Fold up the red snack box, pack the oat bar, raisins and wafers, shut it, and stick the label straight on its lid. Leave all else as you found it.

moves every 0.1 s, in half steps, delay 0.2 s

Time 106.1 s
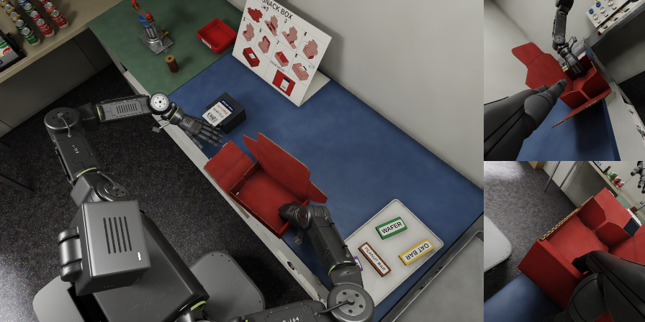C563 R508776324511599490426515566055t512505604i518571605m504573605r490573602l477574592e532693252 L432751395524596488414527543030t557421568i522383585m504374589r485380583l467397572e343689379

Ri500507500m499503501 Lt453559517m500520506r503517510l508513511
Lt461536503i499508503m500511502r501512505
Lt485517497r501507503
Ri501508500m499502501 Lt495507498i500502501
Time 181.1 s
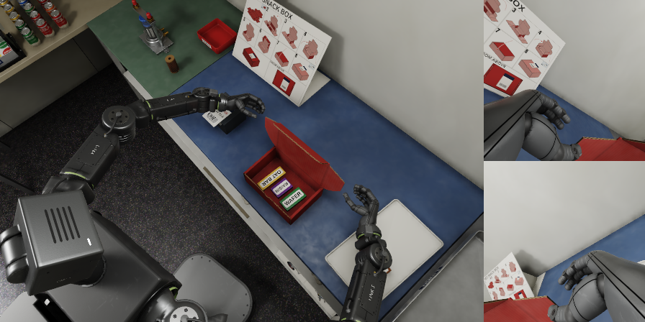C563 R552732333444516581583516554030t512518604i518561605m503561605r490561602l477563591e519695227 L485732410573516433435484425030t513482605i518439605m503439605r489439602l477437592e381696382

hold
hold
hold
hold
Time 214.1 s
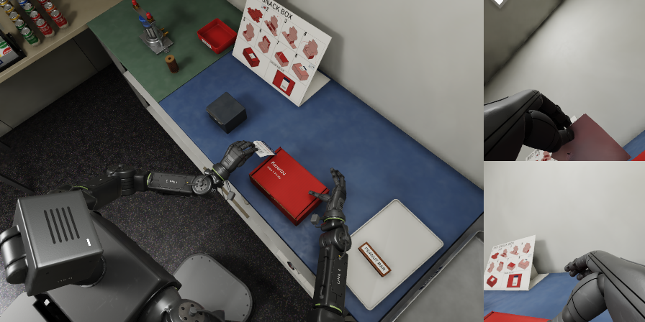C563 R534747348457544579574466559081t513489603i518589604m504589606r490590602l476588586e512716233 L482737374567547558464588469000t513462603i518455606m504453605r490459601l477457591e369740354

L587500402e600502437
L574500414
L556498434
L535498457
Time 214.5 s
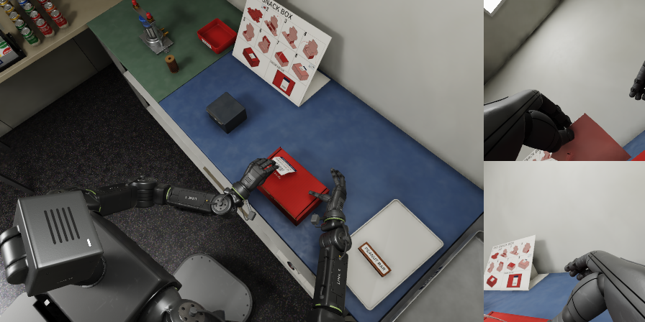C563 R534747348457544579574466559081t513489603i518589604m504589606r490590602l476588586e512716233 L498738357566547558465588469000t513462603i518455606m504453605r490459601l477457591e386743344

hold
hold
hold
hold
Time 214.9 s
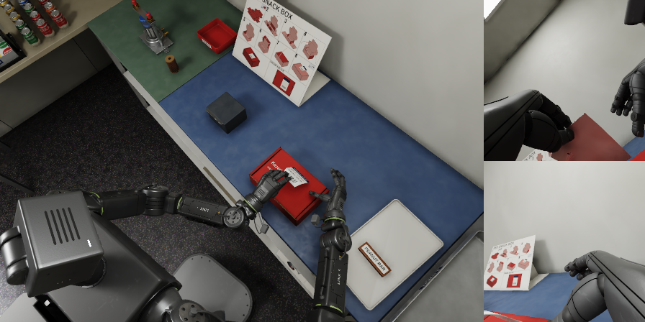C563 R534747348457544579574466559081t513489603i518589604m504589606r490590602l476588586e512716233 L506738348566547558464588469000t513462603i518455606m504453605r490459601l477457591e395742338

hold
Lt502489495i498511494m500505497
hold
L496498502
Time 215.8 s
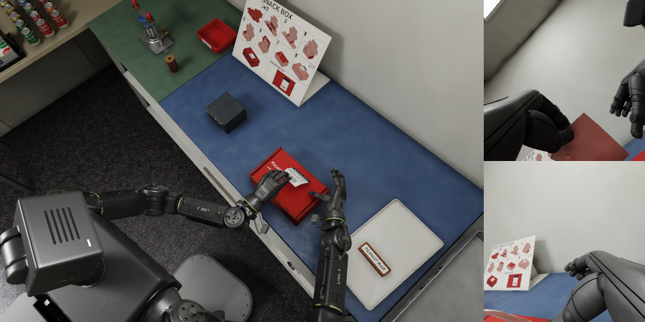C563 R534747348457544579574466559081t513489603i518589604m504589606r490590602l476588586e512716233 L506738348567547558464588469000t513462603i516454605m503454604r490459601l477457591e395742338

R504498500500496500500 L500514500500498500500
R506498502500494500500 L502522500
R508498504500494500500 L502530498500496500500e512496500
R506500508500494498500 L498534496e510496500
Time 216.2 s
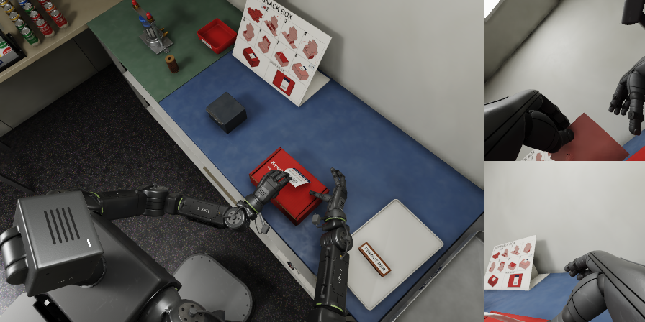C563 R534747348456544578573466560081t513489603i518589604m504589606r490590602l476588586e512716234 L506739348566547558465588469000t513462603i516454605m503454604r490459601l477457591e395742338

R500506514500494500500 L490538492e502500496
R491512518 L482540485e492506492
R487514520 L479544481
R483514522 L478544483
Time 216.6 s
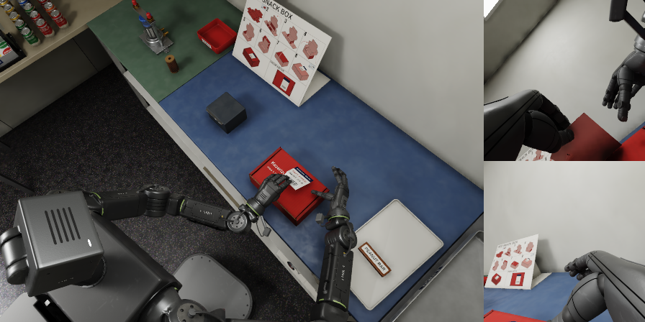C563 R536748350454544577570466562081t513489603i518589604m504589606r490590602l476588586e513714236 L506745348565547559465588468000t513462603i516454605m503454604r490459601l477457591e396742337

R475514533 L480540485
R467514549 L484532490
R458514563 L488528494
R458514565 L490524494
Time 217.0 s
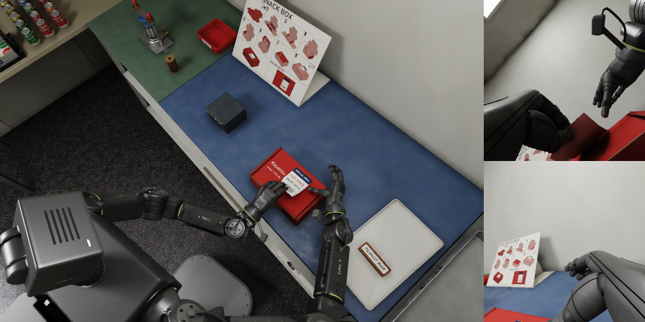C563 R533751354453544576570466563081t513489603i518589604m504589606r490590602l476588586e512716240 L503753345565547559465588468000t513462603i516454605m503454604r490459601l477457591e394744335

R467520551 L492518496
R477528533 L494512498t501489496i501511496m500504499r501502499
R488534516
R494536506 L498502500
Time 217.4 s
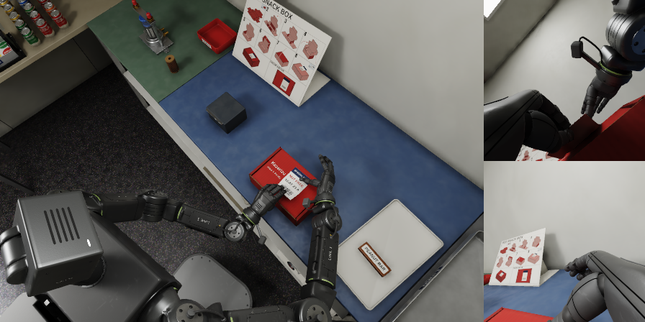C563 R527754364453544576570466563081t513489603i518589604m504589606r490590602l476588586e510720248 L502756344566547559465588468000t513463603i516455605m503454604r489458602l477457591e393745334

R496532502t497500500
R496526500t492500500
R496520502t490498500
Rt484497499
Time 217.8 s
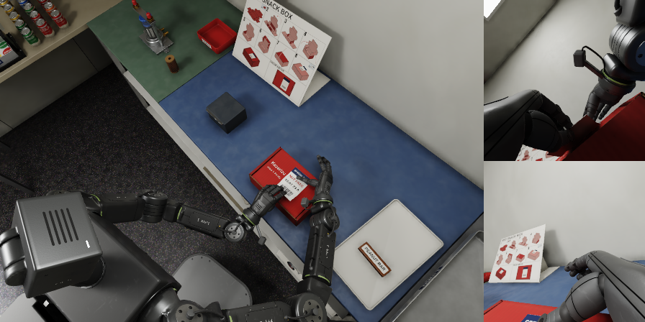C563 R527758365453544576570467563081t525491604i518589604m504589606r490590602l476588586e508723252 L502757344565547559465588468000t513464604i518455605m503455605r490457602l477457591e393745334

Rt482496499
Rt479495499
Rt478495498
Rt476495498
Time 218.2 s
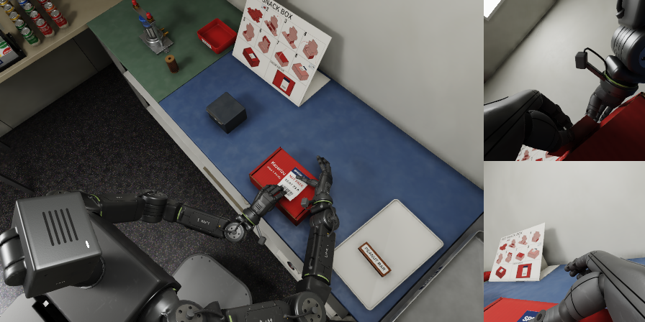C563 R526759365452544576570467563081t528492603i518589604m504589606r490590602l476588586e508723253 L502757344565547559465588468000t513464604i518455605m503455605r490458602l477457591e393745334

Rt473495497
Rt471495497 Lt501487494i499509496m500502499
Rt469495496 L500500502
Rt468495495
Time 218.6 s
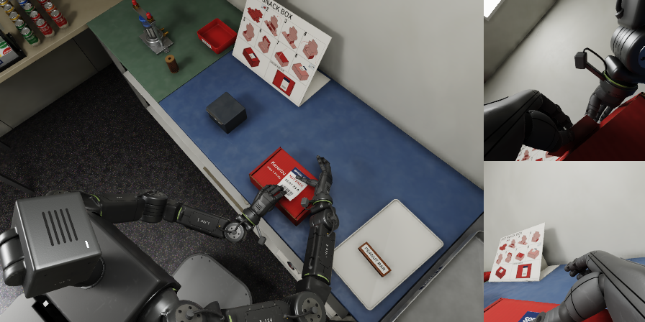C563 R526759365452543576571468563081t527491603i518589604m504589606r490590602l476588586e508723253 L502757344565547559465588468000t513464604i518455605m503455605r490458602l477457591e393745334

Rt469494495
Rt468494494
Rt468494494
R500514498502500492500t465494493
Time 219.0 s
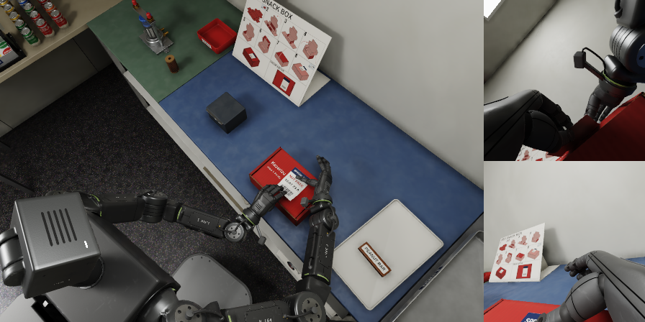C563 R526759365452543576571468563081t525491604i518589604m504589606r490590602l476588586e508723253 L502757344565547559465588468000t514464603i519455605m503455605r490458602l477457591e393745334

Rt464494492
Lt500494498i499505498m500501499r500502499
Rt466493492 Lt499500500i500501500m500501500r500500501
Rt467492492 Lt500501500i500499500m500499500r500499500l500499500
Rt466492491 Lt500502500i500498500m500498500r500498500l500498500
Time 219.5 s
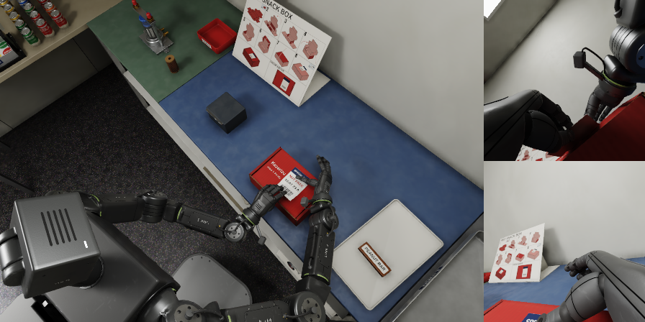C563 R526758366452543576571468563081t524491603i518589604m504589606r490590602l476588586e508723253 L502757344565547559465588468000t514464603i519455605m503454605r490458602l477457591e393745334

Lt500502500i500498500m500497500r500497500l500497500
Rt466492491 Lt500503500i500497500m500497500r500497500l500496500
Rt466491491 Lt500504500i500497500r500497500
Rt466491490
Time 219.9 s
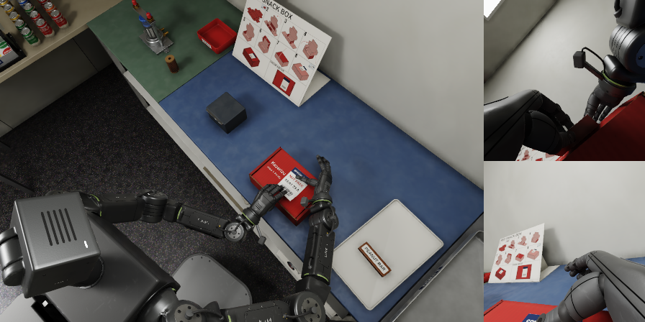C563 R526758366452543576571468563081t525490603i518589604m504589606r490590602l476588586e508723253 L502757344565547559465588468000t514466604i519453605m503453605r490455602l477456591e393745334

Lt499502500m500499500
Rt466491490
hold
Rt466490490
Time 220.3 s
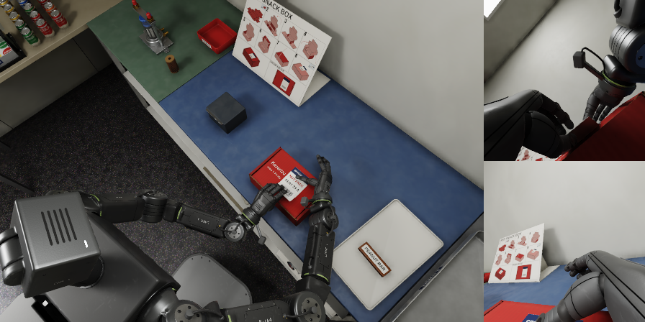C563 R526758366452543577571468562081t525490603i518589604m504589606r490590602l476588586e508723253 L502757344565547559465588468006t514469604i519450605m503451605r490453602l477453591e393745334

hold
L498498498
Rt467490491 L492496494t499500500
R498514496t468489491 L486494488
L480492483t499498499
L477494481
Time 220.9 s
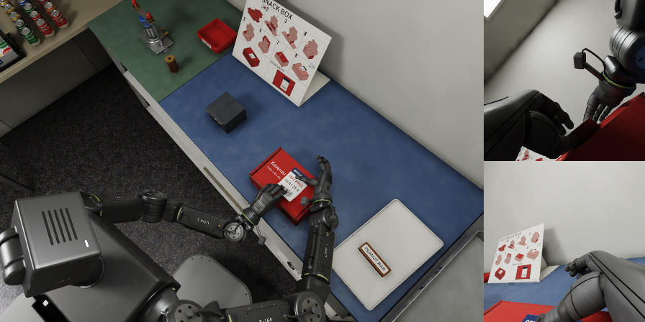C563 R526759366452543577571468562081t526488603i518589604m504589606r490590602l476588586e508723253 L501757344565547559465588468008t513471604i519450605m503450605r490453602l477453591e393745334

Rt467496494 L475496479
Rt467500496 L475498479t500497499
Rt466505498 L479496481
Rt467509500 L482496485t500495499
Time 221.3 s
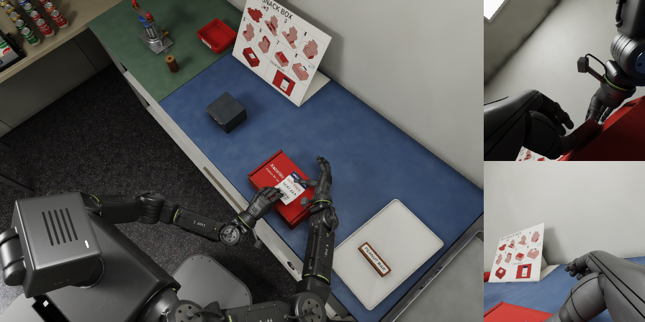C563 R526759365452543576571469563081t526477597i518589604m504589606r490590602l476588586e508723252 L498756341565547559465588468008t513471604i519450605m503450605r490453602l477453591e390746333

Rt467513502 L486498490t500497499r500498500l500498500
Rt467515502 L494502498t500502500r500496500l500495500
Rt468516502 Lt499504501i499499500m500499500
Rt468518503
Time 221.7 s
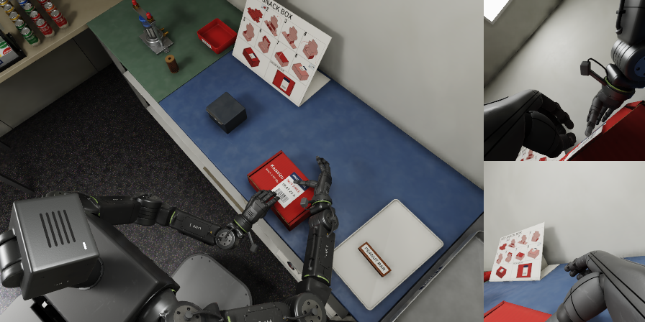C563 R526758365452544576571469563081t526478598i518589604m504589606r490590602l476588586e508722252 L495755338566547559465588468005t513467603i519450605m503450605r490451602l477451591e388747333

Rt469517502 Lt500503501
Rt469516501
Rt469517501
Rt469518501
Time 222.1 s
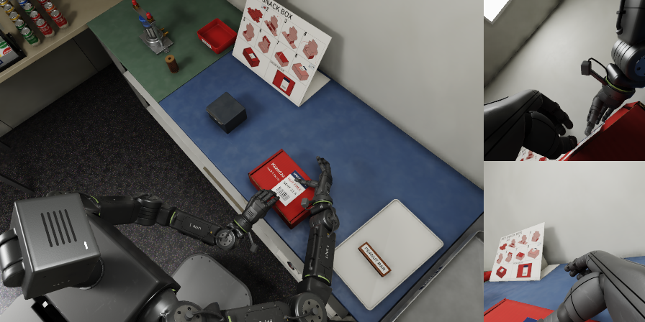C563 R526759365451544576571469563081t526485601i518589604m504589606r490590602l476588586e508722252 L495756338565547559465588468010t513472604i518449605m503449605r490449602l477448591e388747333

L502502504m500500501
Rt470517501 L504504506
Rt471515500
hold
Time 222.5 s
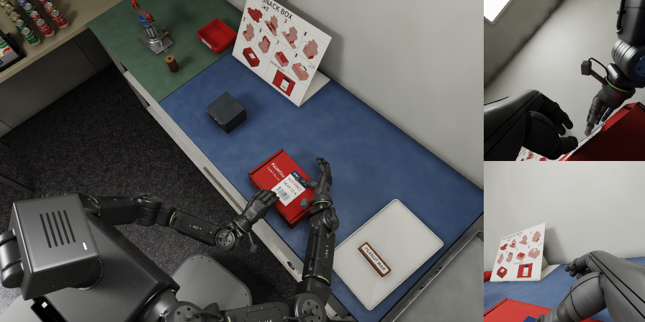C563 R526758364451544576571469564081t525489603i518589604m504589606r490590602l476588586e508722252 L495756338566547559465588468010t513472604i518449605m503449605r490449602l477448591e388747333

hold
Rt471511499
hold
Rt471510499 L500500504t500497500i500503500m500503500r500503500l500502500
Rt472509499 L502500506496502504500t500497499i500502499m500502499
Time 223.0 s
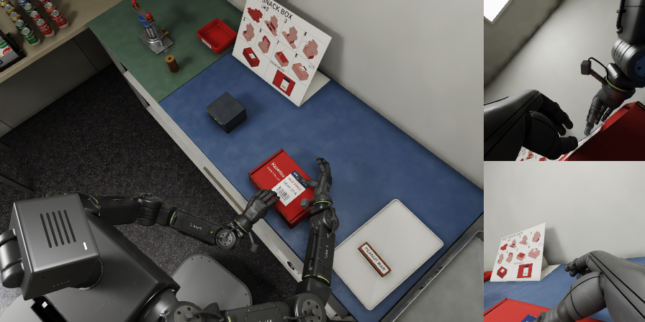C563 R526758364451544576570468563081t525492604i518589604m504589606r490590602l476588586e508723252 L495756338566547559465588468010t513472604i518449605m503449606r490449602l477448591e388747333

Rt472508499 L502496510492504508500t500491497i500505498m501503498
L506492514485508518500t500499500i500501500m500501500
Rt472507499 L509488520479512525500t500495499i500502500m500502500e493492530
L517486527475514531500t501490497i499505499m500503499
Rt472506499 L529486533473514535500t500502501i500499501m500500501
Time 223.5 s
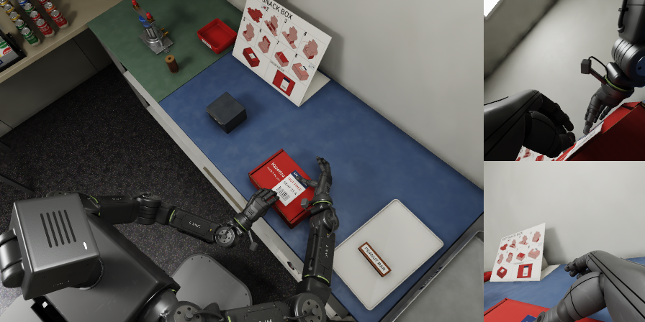C563 R526758365451544576571468563081t525491604i518589604m504589606r490590602l476588586e508723252 L496755339564552556461585466001t513466603i518453604m503452604r490451602l477449591e387747334

Rt472505499 L545490541471510537500m500499501
L561498548469506537500
L567506550469502539500m500499500e575446528
Rt471504499 L565514546471502537500e581432536
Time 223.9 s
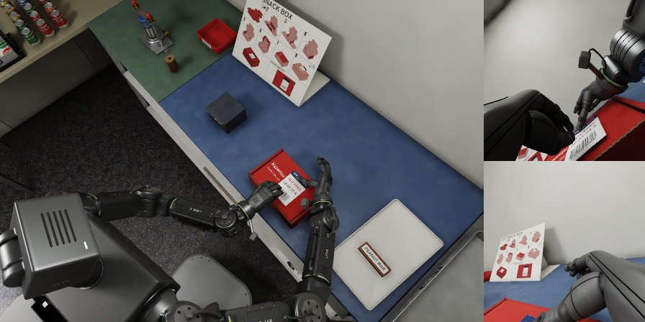C563 R526759365452544576570468563081t526491604i518589604m504589606r490590602l476588586e508723252 L500754344556571543443571458001t513466604i518453605m503453605r490452602l477450591e390744339

Rt471504498 L547524535475500533500e567434538
R500512504 L525532523479500527500e545448531
R500512502502504492500t468504498 L502526506485500518500e519472521
R504510502502506492500t465504497 L486518494t500502501
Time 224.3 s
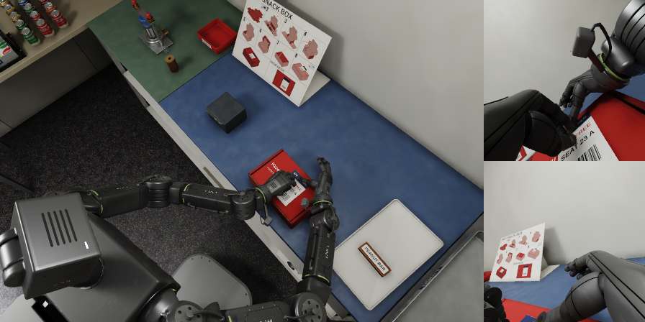C563 R526759365452544576571468563081t526491603i518589604m504589606r490590602l476588586e508723252 L510757350540587529430549449004t513469604i518452606m503452605r490452602l477450591e402735344

R506512502502506494500t465504496 L478514487t499506502
R508512502502506494500 L474510483t499510503
R508512500502508492500t465506496 L470510483t498513504
R510512498 L471510481t498515504
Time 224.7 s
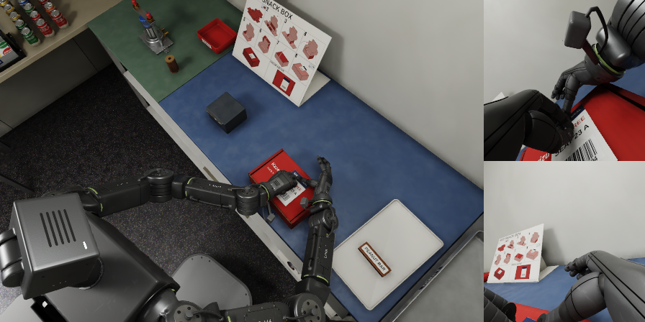C563 R526758365453544577572468562081t525489603i518589604m504589606r490590602l476588586e508723252 L509759350533591524427541446000t514460602i518451606m503452605r490452602l477450591e404732347

R510514496502508492500 L471510481t498516505
R512514496502506492500 L473508481t498518505
R514512496502506492500 L473508481t498518504
R514508496502506492500t467508497 L474506483t498519504
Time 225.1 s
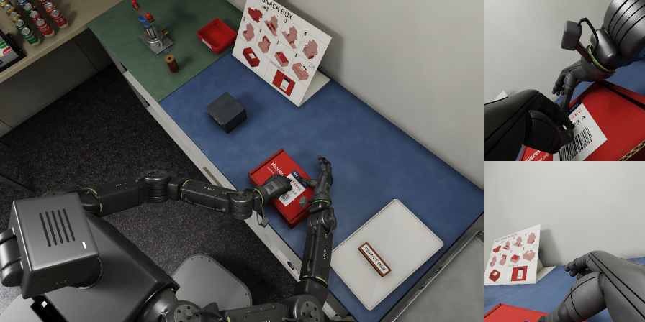C563 R527758365456543579574468559081t523487602i518589604m504589606r490590602l476588586e507724251 L504759347533591524427541446000t513462603i518451606m503452605r490452602l477450591e400734347

R514484496 L480484485t498520503
R510460496t468508497 L486460490t499520503
R506452498 L492452494t499517502
R502456498t478506496 L494454498t501500500
